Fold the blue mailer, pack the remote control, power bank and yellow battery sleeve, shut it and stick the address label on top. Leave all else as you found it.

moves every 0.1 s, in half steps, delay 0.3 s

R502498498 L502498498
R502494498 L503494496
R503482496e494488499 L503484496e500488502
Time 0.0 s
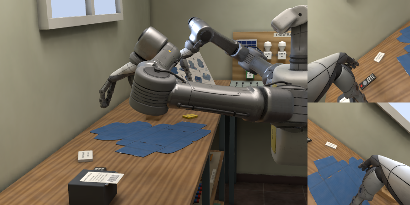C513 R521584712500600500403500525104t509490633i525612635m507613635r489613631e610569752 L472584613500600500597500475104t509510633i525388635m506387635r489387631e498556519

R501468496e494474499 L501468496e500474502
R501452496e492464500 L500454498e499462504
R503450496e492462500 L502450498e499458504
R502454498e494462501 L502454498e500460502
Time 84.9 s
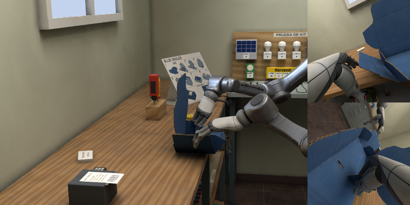C513 R542639723450586511479500402000t518541621i520555622m507549566r489547560e646611779 L549630633474592528596528497104t509510633i525388635m507387636r489387632e626605539

Rt502522490 L517484579501498504500e465534573
Rt502522491 L517490577501494506500e472540578
Rt502522491 L516494574500492510500e479542584
Rt502522491 L513498560498492512500t500497501i500503501m500503500r500503500e486534571
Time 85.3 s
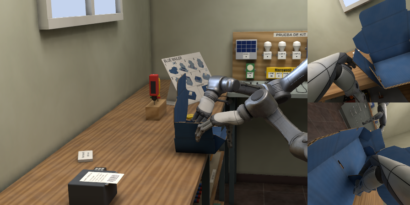C513 R542639723450586511479500402000t518541621i520555622m507549566r489547560e646611779 L553627648473592528596529497104t509510633i525388635m507387636r489387632e620612551

Rt502522490 L505500536498496510500t501494501i501506500m500507499r500507500
Rt502522490 L499502514499500506500t501491501i501510501m500510500r500510500
Rt502522490 L495502507499504506500t501491500i503512500m500511499r500510500
Rt502522490 L495500507499504506500t500502500i503514501m500511500r500510500
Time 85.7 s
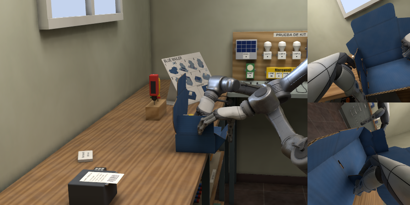C513 R542639723450586511479500402000t518541621i520555622m507549566r489547560e646611779 L555626661465590526593536503104t509509633i523388635m507389636r489389632e615620567

Rt502522490 L495500507499504506500t499507499i503514501m500511500r500510500
Rt502522491 L496502507499504506500i503515501m500511500r500511500
Rt502522491 L495502507499504506500i502512500m500505500r500504500
Rt502522490 L495502507499506506500i502505500m500505500r500504500
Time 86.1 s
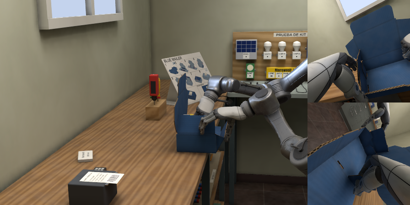C513 R542639723450586511479500402000t518541621i520555621m507549566r489547560e647611779 L554626662461588526592540503087t510504634i522398635m506403635r489402632e615621569

Rt502522490 L494502509497510505500i502505500r500503500
Rt502522490 L494502509496514507500i502506500m500502500
Rt502522490 L494502509498516508500
Rt502522490 L494504509499516506500t501491502i502503501m500501500r500502500
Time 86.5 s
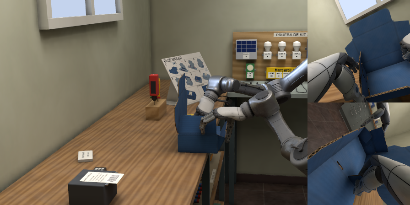C513 R542639723450586511479500402000t518541621i520555621m507549566r489547560e646611779 L553626663457587526590544501086t509510633i523406635m506411635r489409632e615621568

Rt502522490 L494504511497516505500t501477503i502509500m500505499r500504500
Rt502522490 L494504511496516507500t501464503i502515499m500509498
Rt502522490 L494504511498516508500t501463500i502518498m500509498
Rt502522490 L497506516487516504500t500471499i502519498m500509499e480478490
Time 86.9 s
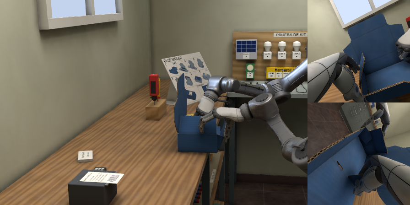C513 R542639723450586511479500402000t518541621i520555621m507549566r489547560e646611779 L552626664455585528587549493080t509507633i522409635m506413635r489412632e616619565

Rt503522490 L498510522465516499500t499483497i502513498m500505500r500504500e446464514
Rt503522490 L499512526450516496500t499491498i501510499r500506500e429456531
Rt503522490 L499514524447520492500t501485495i501519498m500515500r500508500
Rt503522490 L500514518454524487500t500492498i501514500m500513501r500509500
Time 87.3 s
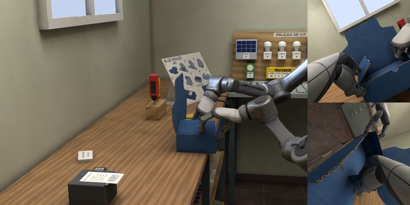C513 R541639723450586511479500402000t518541621i520555621m507549566r489547560e646611779 L551626665454584527584552482044t513482636i523419635m506424633r489415632e614617563

Rt503522490 L501518515461528482500t500496499i501508500m500510501r500510500
Rt503522490 L500524510466530477500t500498499i500499500m500506500r500506500
Rt503522490 L501528506469530473500t499502499i500489501m501495501r500495500
Rt503522490 L504526501476524477500t499506500i500480501m501483501r500485500
